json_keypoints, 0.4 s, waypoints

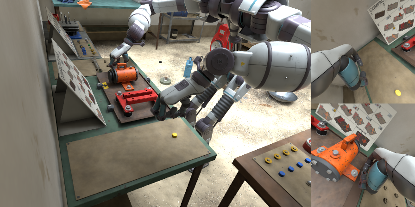R 622 -244 44, 0 0 -100, 100 9 0, 5, tips 24 39 133, 27 74 135, 9 55 81. L 651 417 172, 0 0 -100, -100 9 0, 10, tips 24 -37 133, 26 -80 135, 9 -54 93. Base. Camera 978 856 608, -42 -70 -57, -89 44 12
{"right": {"points": [621.3, -243.8, 163.7, 609.2, -244.6, 43.6, 634.3, -242.4, 43.7], "thumb": [24.3, 38.8, 132.9], "index": [26.7, 73.9, 135.2], "middle": [8.6, 54.9, 80.8]}, "left": {"points": [650.9, 417.8, 292.3, 636.1, 418.8, 172.3, 666.1, 416.2, 172.4], "thumb": [24.4, -36.5, 133.3], "index": [26.3, -79.8, 135.2], "middle": [8.6, -54.2, 92.8]}, "base": [0.0, 0.0, 0.000]}

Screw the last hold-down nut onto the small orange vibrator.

{"right": {"points": [621.6, -240.3, 159.4, 611.8, -240.8, 39.3, 631.8, -239.3, 39.4], "thumb": [24.4, 42.0, 131.9], "index": [27.0, 72.0, 133.9], "middle": [8.5, 54.4, 81.3]}, "left": {"points": [650.4, 417.5, 292.4, 635.7, 418.3, 172.4, 665.8, 415.7, 172.5], "thumb": [24.6, -36.4, 133.3], "index": [26.1, -80.0, 135.1], "middle": [8.6, -54.2, 92.1]}, "base": [0.1, -0.1, 0.000]}
